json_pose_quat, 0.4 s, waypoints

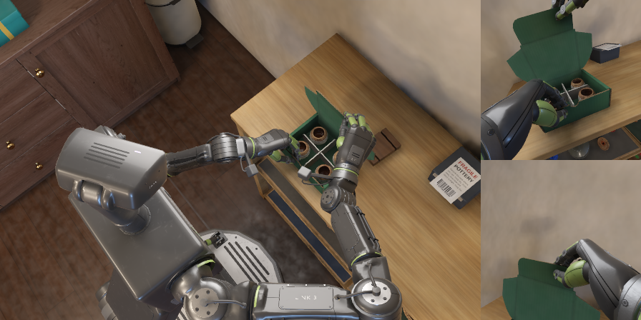R 565 -49 250, 51 70 -50, 70 0 71, 0, tips 16 38 124, 24 56 127, 5 50 123, -10 40 63, -21 39 57. L 440 23 61, 27 -42 -87, -95 -1 -30, 0, tips 16 -40 124, 23 -54 125, 8 -52 126, -10 -40 62, -21 -39 56. Base. Camera 129 -442 1450, 13 37 -92, 78 -61 -14
{"right": {"position": [0.565, -0.049, 0.250], "rotation": [0.006, 0.499, 0.709, 0.498], "gripper": 0.000, "thumb": [0.016, 0.038, 0.124], "index": [0.024, 0.056, 0.127], "middle": [0.005, 0.050, 0.123], "ring": [-0.010, 0.040, 0.063], "little": [-0.021, 0.039, 0.057]}, "left": {"position": [0.440, 0.023, 0.061], "rotation": [0.046, 0.663, -0.703, 0.254], "gripper": 0.000, "thumb": [0.016, -0.040, 0.124], "index": [0.023, -0.054, 0.125], "middle": [0.008, -0.052, 0.126], "ring": [-0.010, -0.040, 0.062], "little": [-0.021, -0.039, 0.056]}, "base": [0.000, 0.000, 0.000]}

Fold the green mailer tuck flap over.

{"right": {"position": [0.546, -0.049, 0.243], "rotation": [0.112, 0.417, 0.701, 0.568], "thumb": [0.017, 0.058, 0.116], "index": [0.021, 0.041, 0.121], "middle": [0.005, 0.046, 0.120], "ring": [-0.010, 0.040, 0.060], "little": [-0.021, 0.039, 0.053]}, "left": {"position": [0.440, 0.024, 0.062], "rotation": [0.045, 0.663, -0.702, 0.255], "thumb": [0.018, -0.059, 0.116], "index": [0.021, -0.044, 0.121], "middle": [0.006, -0.040, 0.120], "ring": [-0.010, -0.040, 0.058], "little": [-0.021, -0.040, 0.053]}}
